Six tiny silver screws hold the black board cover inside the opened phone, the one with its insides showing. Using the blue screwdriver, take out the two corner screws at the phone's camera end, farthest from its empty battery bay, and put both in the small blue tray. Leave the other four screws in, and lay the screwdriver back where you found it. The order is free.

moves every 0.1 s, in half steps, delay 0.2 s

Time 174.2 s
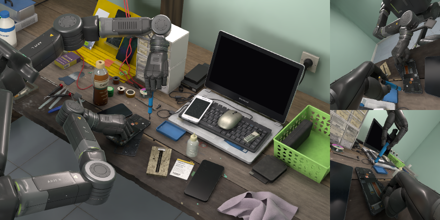C539 R487809594540591514590458512000t521544580i519539620m506544575r490540566l478539560e471776510 L508778618506599489516509598002t517466624i518442626m507455562r490457556l478458551e436740641

hold
Ri500499500
hold
R500502498 Lt504478492i503523490
hold
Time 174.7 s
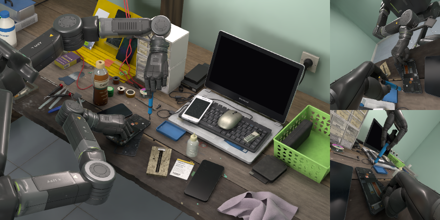C539 R486809594540591514590458513000t521544580i519539620m506544575r490540566l478539560e471776510 L507779618507599489515509598002t517466624i518442626m507455562r490457556l478458551e436740641

R500500498 L498500498
Ri500501500 L498496498
L498496498
Ri500502501 L498496496
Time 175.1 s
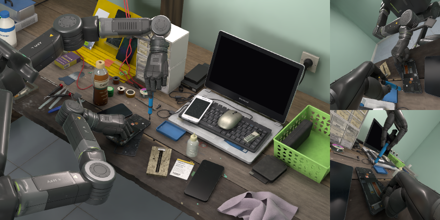C539 R486809594540591514590459513000t521544580i519538621m506544575r490540566l478539560e471776510 L507778618506599490515509598002t518466624i516442625m507455562r490457556l478458551e436740641

Ri499502501 Lt500478491
Ri499507503
Ri499507503
Ri499506503
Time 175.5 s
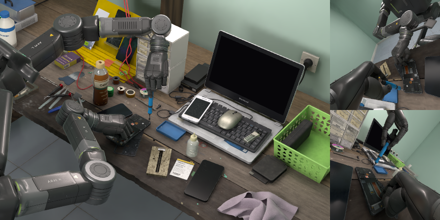C539 R487809594540591514590459513000t521544580i519541621m506544575r490540566l478539560e471776510 L508778618506599490515509598002t519466624i516442625m507455562r490457556l478458551e436740641

R498500498
hold
hold
R498500498 L498500500t499478491
L498502502
